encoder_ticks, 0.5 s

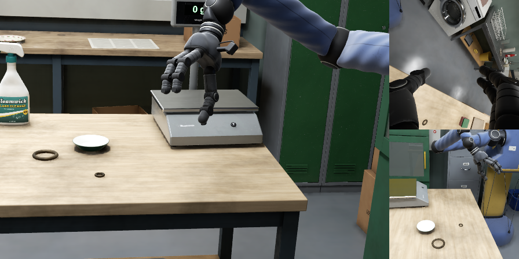R joints 44 77 -19 113 -77 22 89, 686 -435 276, 34 62 -71, 65 39 65, 110, tips 0 -66 179, 15 67 180, -15 67 180. Torso joints 679. Camera 935 983 676, -18 -93 -31, -98 17 6
2544,2920,1833,3332,1176,2294,3061,110,0,-66,179,15,67,180,-15,67,180,679

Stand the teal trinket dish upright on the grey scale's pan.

2660,2906,1721,3250,1093,2204,2548,130,0,-77,177,15,75,178,-15,75,178,681
